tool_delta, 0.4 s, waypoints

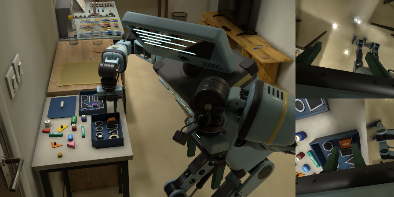R -173 783 1191, -1 100 0, 99 1 17, 32. L 140 545 569, 0 100 0, -37 0 93, 110. Base. Camera 1641, 0 52 86, 100 0 0

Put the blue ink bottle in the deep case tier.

R548370511499500500496 L500500500
